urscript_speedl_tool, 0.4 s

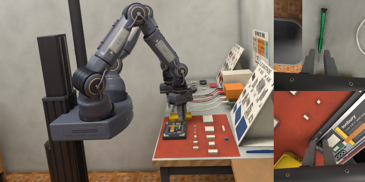R 166 462 1421, 1 100 0, -79 0 -61, 13. L 143 467 1668, 0 100 0, 99 0 -16, 17. Base. Camera 1286, -2 22 98, 100 10 0

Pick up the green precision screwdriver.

speedl(in_tool([0.000, 0.000, 0.000, 0.00, 0.00, 0.00]), a=5) # right
rq_move(225) # right
speedl(in_tool([-0.006, 0.002, 0.047, 0.01, 0.00, 0.02]), a=5) # left
rq_move(215) # left
set_base([0.000, 0.000, 0.000])
